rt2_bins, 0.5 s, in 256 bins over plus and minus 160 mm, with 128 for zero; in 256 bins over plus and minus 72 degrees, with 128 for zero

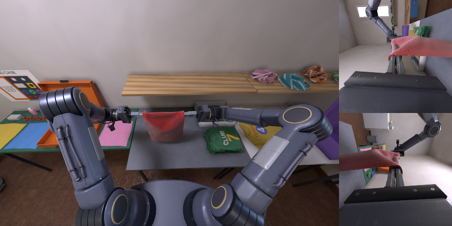R 475 -88 359, -3 100 -4, -12 3 99, 4. L 471 154 359, 2 -100 -3, 12 4 -99, 3. Base. Head 0 48. Camera 53 0 843, 67 0 -74, 0 -100 0

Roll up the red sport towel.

0 132 128 123 127 182 126 255 131 128 124 127 182 129 251 128 128 128 128 128
